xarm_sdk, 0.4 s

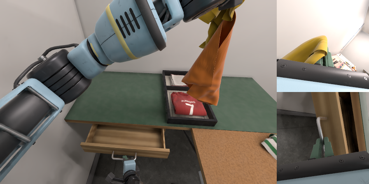R 381 98 727, 73 34 -58, 62 1 78, 10. L 557 -215 1414, 69 -72 9, -70 -62 36, 4. Base. Head 5 42. Camera 143 8 1411, 74 7 -67, 9 -100 0
right.set_servo_cartesian([381.1, 97.8, 726.8, 126.7, -12.0, 106.3])
right.set_gripper_position(76)
left.set_servo_cartesian([557.2, -214.5, 1414.3, 75.4, -68.4, 57.1])
left.set_gripper_position(28)
base.move(0.0, 0.0, 0.0)
head.move(5.1, 42.0)

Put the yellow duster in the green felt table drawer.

right.set_servo_cartesian([352.0, 97.2, 727.8, 126.9, -12.5, 106.4])
right.set_gripper_position(0)
left.set_servo_cartesian([555.9, -214.9, 1414.9, 75.3, -68.5, 57.3])
left.set_gripper_position(0)
base.move(0.2, 0.0, 0.0)
head.move(5.0, 41.9)
